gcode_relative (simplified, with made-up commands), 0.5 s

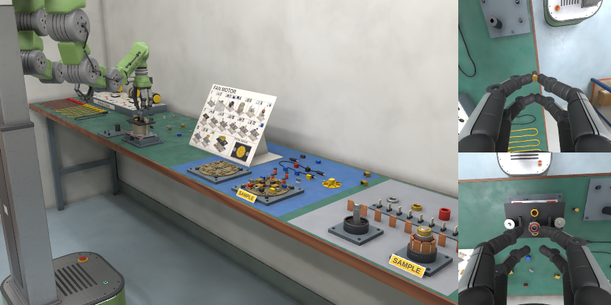R 494 81 167, -2 -1 -100, 0 100 -1, 23, tips 19 -24 147, 18 15 147, -18 15 147, -18 -15 147. L 372 461 175, 0 -1 -100, -99 14 0, 4, tips 19 10 146, 18 -10 146, -18 -4 145, -18 6 145. Base. Camera -548 -1906 641, 58 75 -30, 79 -62 -2

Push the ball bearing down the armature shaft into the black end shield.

T1 G91 G1 X0.0 Y0.0 Z0.0 A0.0 B0.0 C0.0 S6.6
T1 M100 (thumb) 0.0 7.2 -1.2
T1 M100 (index) 0.0 -5.0 -1.4
T1 M100 (middle) 0.0 -4.8 -1.4
T1 M100 (ring) 0.0 4.8 -1.4
T2 G91 G1 X0.0 Y0.0 Z0.0 A0.0 B0.0 C0.0 S0.0
